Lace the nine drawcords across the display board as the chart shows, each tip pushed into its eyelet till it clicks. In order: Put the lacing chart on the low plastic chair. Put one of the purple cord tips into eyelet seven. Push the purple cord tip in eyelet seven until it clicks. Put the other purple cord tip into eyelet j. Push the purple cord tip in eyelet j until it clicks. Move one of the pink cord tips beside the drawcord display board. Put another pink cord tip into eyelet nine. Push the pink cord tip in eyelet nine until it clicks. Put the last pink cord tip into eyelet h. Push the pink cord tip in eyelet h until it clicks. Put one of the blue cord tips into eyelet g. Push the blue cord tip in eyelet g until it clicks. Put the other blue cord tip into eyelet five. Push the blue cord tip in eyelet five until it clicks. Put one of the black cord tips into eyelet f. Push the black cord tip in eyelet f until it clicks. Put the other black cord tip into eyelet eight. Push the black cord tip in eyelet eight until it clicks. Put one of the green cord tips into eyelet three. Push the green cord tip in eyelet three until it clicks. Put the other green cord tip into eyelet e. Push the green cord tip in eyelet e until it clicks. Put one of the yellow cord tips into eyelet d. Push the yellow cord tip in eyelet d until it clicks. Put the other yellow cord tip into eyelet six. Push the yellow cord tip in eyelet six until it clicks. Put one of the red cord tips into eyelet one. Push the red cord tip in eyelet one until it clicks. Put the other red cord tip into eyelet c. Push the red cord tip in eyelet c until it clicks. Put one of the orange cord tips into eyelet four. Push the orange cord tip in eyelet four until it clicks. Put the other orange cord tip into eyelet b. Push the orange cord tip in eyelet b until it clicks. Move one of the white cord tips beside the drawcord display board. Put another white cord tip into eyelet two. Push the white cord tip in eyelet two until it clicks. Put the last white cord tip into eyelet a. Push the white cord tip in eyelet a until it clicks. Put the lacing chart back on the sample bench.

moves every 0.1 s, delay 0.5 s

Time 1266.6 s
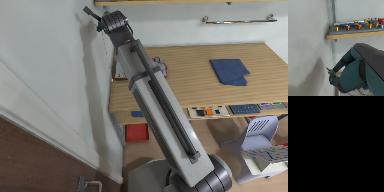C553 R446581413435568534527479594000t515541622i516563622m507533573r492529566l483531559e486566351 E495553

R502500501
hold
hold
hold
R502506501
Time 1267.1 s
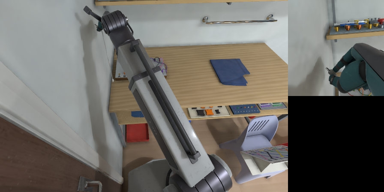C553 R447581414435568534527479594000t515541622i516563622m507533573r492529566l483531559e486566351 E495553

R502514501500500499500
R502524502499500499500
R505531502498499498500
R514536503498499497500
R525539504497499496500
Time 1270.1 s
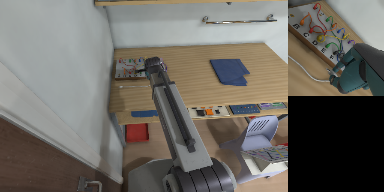C553 R501674416511599497488505599000t515541621i516563622m507533573r492529566l483531559e512620367 E495553

R500512500
R501506500
Rt501507498i500495499
hold
hold
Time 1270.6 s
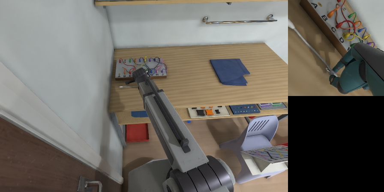C553 R494689414518598496485507599000t515541621i516563622m507533573r492529566l483531559e502633366 E495553

hold
R501500501
hold
hold
hold
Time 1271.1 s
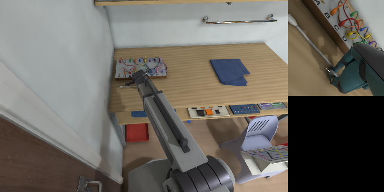C553 R494690414519598497485506599000t515541621i516564622m507533573r492529566l483531559e501634366 E495553

hold
hold
hold
hold
hold
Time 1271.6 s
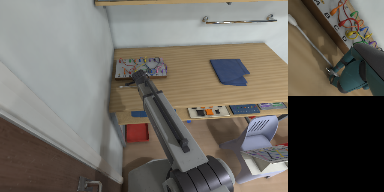C553 R494690414518598496485506599000t515541621i516564622m507533573r492529566l483531559e502634366 E495553

Rt501502499i501496500m500501503r499501501l501500502
Rt500495500i500499500m500502506r499501505l500501508
Rt500490500i500501500m500501507r499501506l500501507
Rt500491500i500501500m500503511
Rm500502509r500501503
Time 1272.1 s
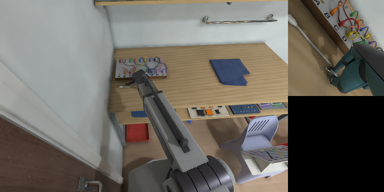C553 R494690414518598496485507599000t515541621i516564622m507533573r492529566l483531559e502634366 E495553

Rr500501503l500501502
Rr500501503l500501502
Rr500501503l500501502
Rl500501504
Ri499501500
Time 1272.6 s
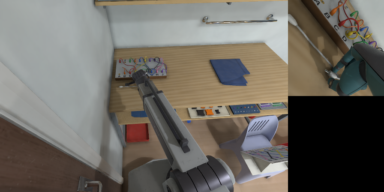C553 R494690414518598496485507599003t515532622i516564622m507536584r491530574l482531565e502634366 E495553

Rl500500503
hold
hold
hold
hold
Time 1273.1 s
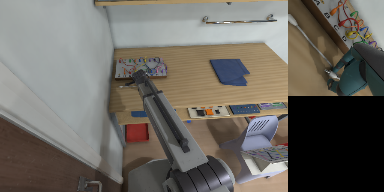C553 R494690414518598496485507599004t515531622i516564622m507536586r491532578l482532569e502634366 E495553

hold
hold
Ri500500499
R500501500i500499499
Ri500498499
Ri500496499
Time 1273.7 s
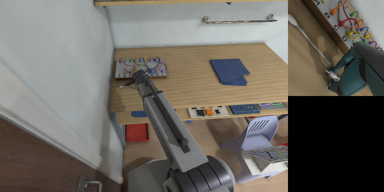C553 R494690414518598496485507599004t515531622i515564622m507536586r491532578l482532570e502634366 E495553

Ri500495499
Ri501494499
R501500501i501493499
hold
Ri499504501
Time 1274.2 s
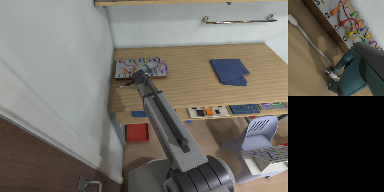C553 R494690414518598496485507599003t515531622i516563621m507536586r491532578l482532570e501634366 E495553

Ri498508502
Rt501503499i499510502
R501498501t500500501i499510501
R501494501i499504501
R502489501500500502500t500499501
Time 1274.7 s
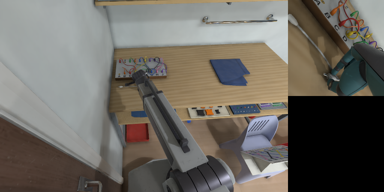C553 R494690414518598496485507599000t515531622i517555620m507536586r491532578l482532570e501634366 E495553

R504484501499500505500i500500501
R507483501499500509500t500502499i500499500
R509487502498501513500t500500499i500498500
R510492502498501516500
R511496502498501518500t500499500
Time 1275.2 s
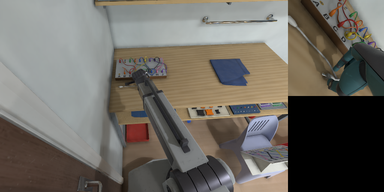C553 R494687414517598496485506599005t515531622i515567623m507536586r491532578l482532570e502632366 E495553

R512498502498501518500
R511500503498501518500
R511501503498501518500
R511502502498501518500
R511503502498501518500
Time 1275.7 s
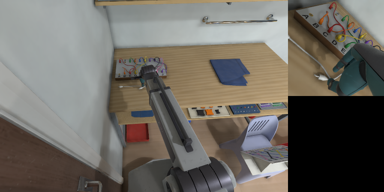C553 R497681415492599493485506599004t515531621i515565623m507536586r491532578l482532570e515627367 E495553

R511504502497501518500
R511504502497501517500
R511504502498501517500
R510503502499501516500
R508503502499500513500
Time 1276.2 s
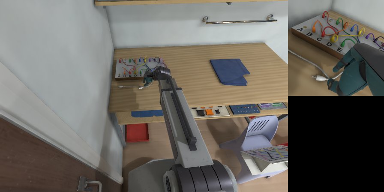C553 R502681415459591490485504599004t515531622i515564623m507536586r491532578l482532570e532632369 E495553

R506502502499500510500
R504502501499500507500
R502502501499500504500
hold
hold
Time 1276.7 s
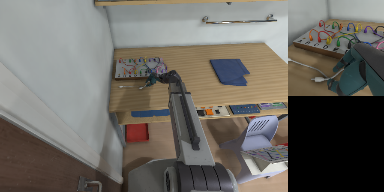C553 R506683416434574488485503599004t515531622i515564623m507536586r491532578l482532570e545641371 E495553

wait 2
R500495500
R497491501
R489489501
R480489502499501500500
R470490503
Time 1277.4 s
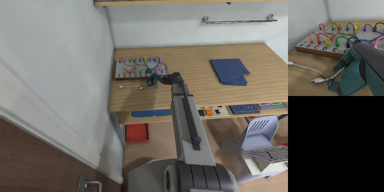C553 R507683416429569487485503599004t515531622i515564623m507536586r491532578l482532570e547644372 E495553

R463491503500501500500
R459492503
R458494503500501501500
R459499503
R462505502500501500500
